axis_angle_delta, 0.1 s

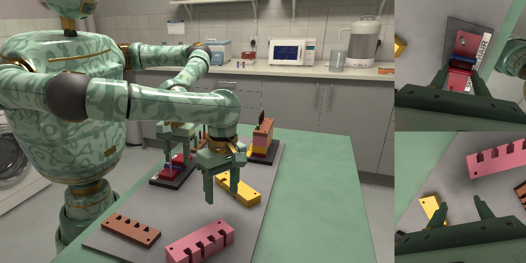R 610 -143 75, 0 -1 -100, -57 -82 1, 62. L 414 6 52, 0 0 -100, -100 0 0, 53. Base. Camera 781 -664 468, -37 84 -39, 92 39 -3

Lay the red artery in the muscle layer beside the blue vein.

right position: 0.0 0.0 0.0
left position: 0.0 -0.1 -0.6; gripper: 4.7
